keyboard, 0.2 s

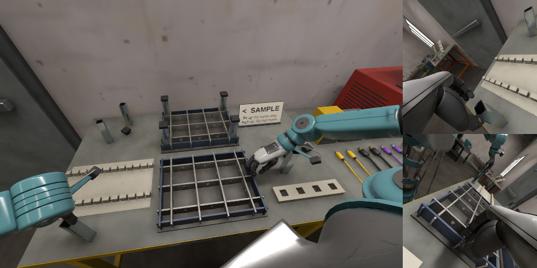R 208 532 350, -7 100 -2, -99 -7 -13, 11, tips 16 34 124, 21 60 125, 4 60 125. L -353 449 158, -4 100 1, 98 4 -22, 41, tips 16 -18 124, 21 -72 124, 4 -77 124. Base. Head -31 44. Camera 607, 0 70 72, 100 0 0

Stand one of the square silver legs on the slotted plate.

R> a7 r33 w4 e1 l1 L> f1 x4 index 0 -3 1
